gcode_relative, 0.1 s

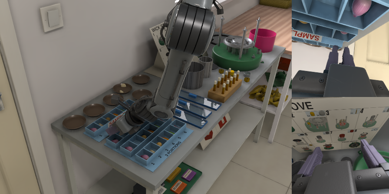R 349 -277 255, 48 -7 -87, 8 -99 12, 94. L 250 477 66, 72 9 -69, -13 99 0, 15. Base. Camera -356 1075 739, 51 -67 -53, -80 -60 0

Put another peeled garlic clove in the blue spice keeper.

T2 G91 G1 X-0.5 Y-0.1 Z0.5
